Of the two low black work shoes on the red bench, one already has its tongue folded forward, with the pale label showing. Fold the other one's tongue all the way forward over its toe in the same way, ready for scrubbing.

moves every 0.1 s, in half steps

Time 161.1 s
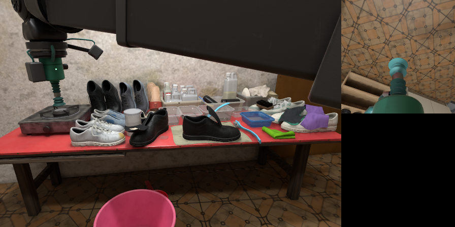C518 R444529353500600500576500435040e463484338

hold
R506500505500498500500
R513502515500496500500
R525504529500494500500
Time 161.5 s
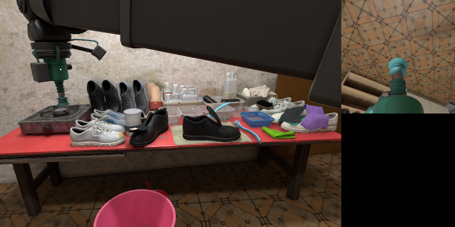C518 R445529355500600500577500436040e464484339

R540506545500492500500
R554508562500488500500
R562510573500486500500
R567510580500486500500
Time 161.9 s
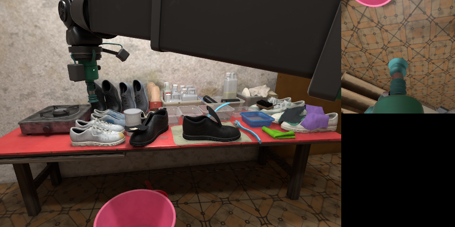C518 R458531370500600500583500444040e474486351

R570512580500486500500
R570514580500486500500
R569514579502486499500
R571514582502486499500
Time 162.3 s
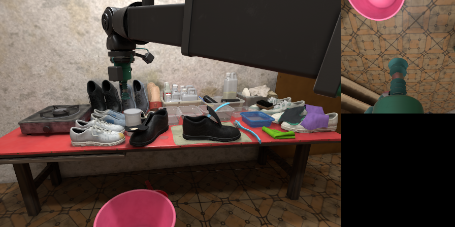C518 R473534388500600500588500453040e487488367

R569514579500486500500
R571514582500486500500
R567516580500486500500
R568518582500486500500
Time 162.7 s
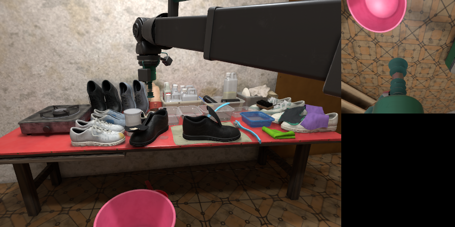C518 R489538406500600499593500463040e500491383

R570520580502486499500
R569520579502488499500
R569520579500488500500
R570522580500486500500
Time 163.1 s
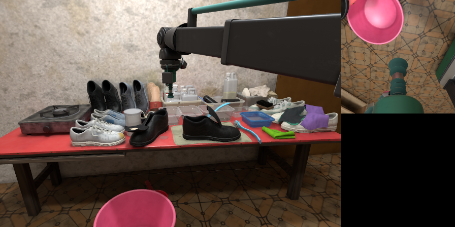C518 R504542424500600500596500472040e514495399

R567524577500486500500
R566526578500486500500
R568526582502486499500
R569526579502486499500
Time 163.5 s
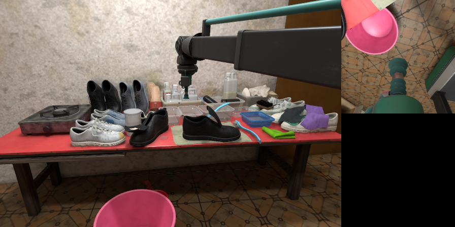C518 R519548441500600500599500483040e526500416

R567526577500486500500
R561526572500488500500
R553524560500488500500
R541516547500490500500
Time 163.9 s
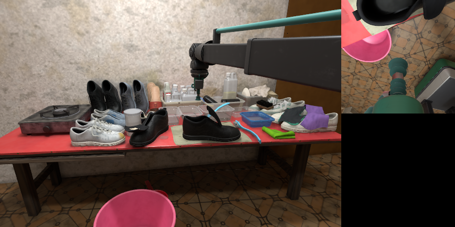C518 R532554456500600499600500493040e538505431

R528510532502492499500
R514506517
hold
hold
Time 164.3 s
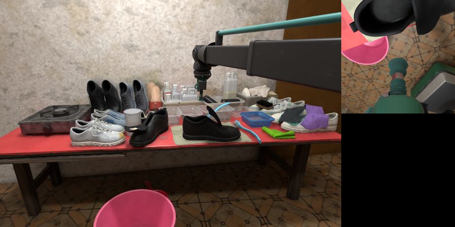C518 R535555459500600500600500495040e541507435

R500500500
R500506507
R500514517
R499528530
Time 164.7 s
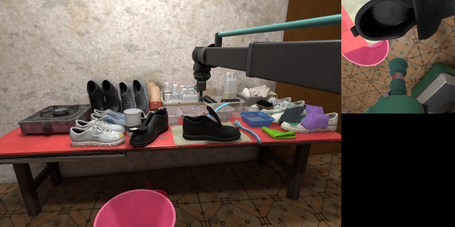C518 R535557462500600500600500495040e541508437

R499540540
R505544538
R512542531
R524532520
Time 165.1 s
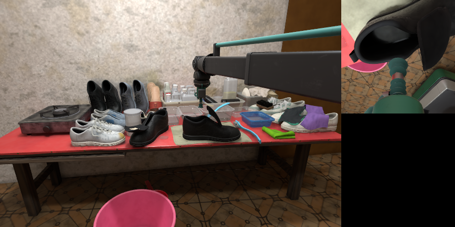C518 R536566470500600500600500495040e542516445

R536520509
R547506501
R550500498
R555496498
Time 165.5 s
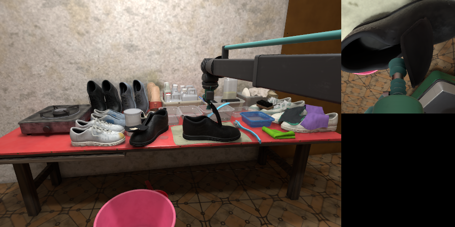C518 R547568470500600500600500495040e550518445

R559494500
R563494499
R566498499
R568504498
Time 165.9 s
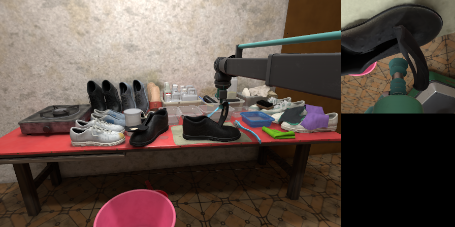C518 R561567470500600500600500495040e563518445

R563512499
R559524500
R554534500
R543538499
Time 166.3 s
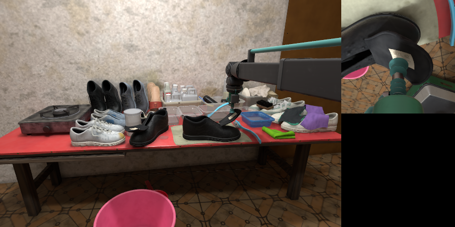C518 R572572470500600500600500495040e575522445

R533538498
R522534499
R513530501
R507524500
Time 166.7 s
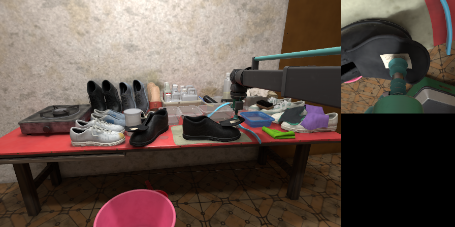C518 R577580470500600500600500495040e579529445

R504520499498500501500
R502510499
hold
hold
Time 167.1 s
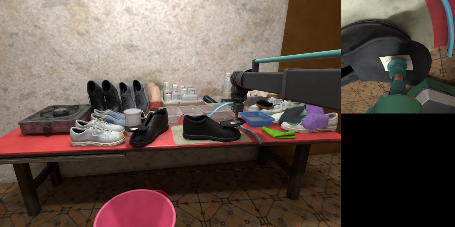C518 R578582469500600500600500495040e580531445

R500492500
R497480500
R495462496
R493446493
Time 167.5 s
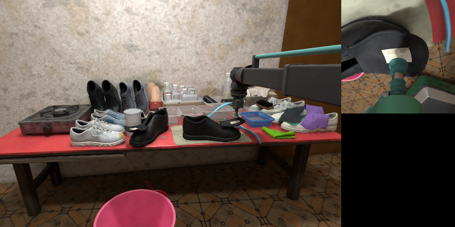C518 R577576469500600500600500495040e580527444

R485432486502500499500
R478422476
R470420465
R468426459
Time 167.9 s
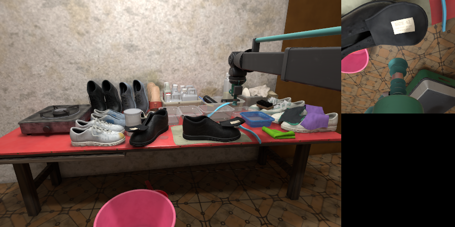C518 R572559463500600500600500495040e575513439

R469440460
R475456469
R481470477
R490480485
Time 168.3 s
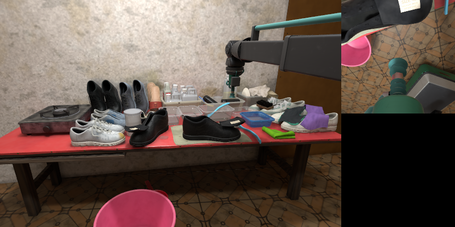C518 R567551457500600500600500495040e570503432

R495490493
hold
hold
hold
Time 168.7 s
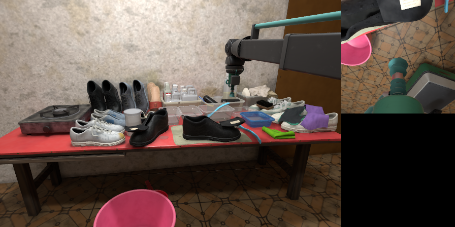C518 R567550456500600500600500495040e570502431

hold
hold
hold
hold
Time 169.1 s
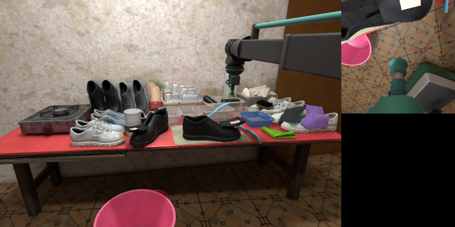C518 R567550456500600500600500495040e570502431

R499500498
hold
R500500500
hold
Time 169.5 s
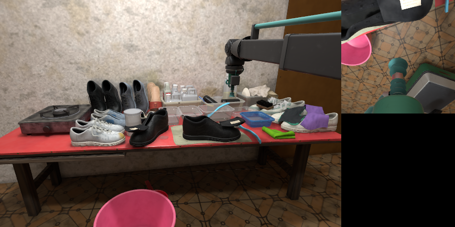C518 R566550456500600500600500495040e570502431

hold
hold
hold
hold
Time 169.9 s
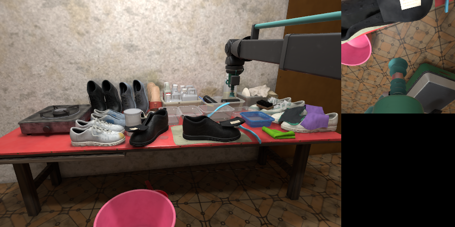C518 R566550456500600500600500495040e570502431

done
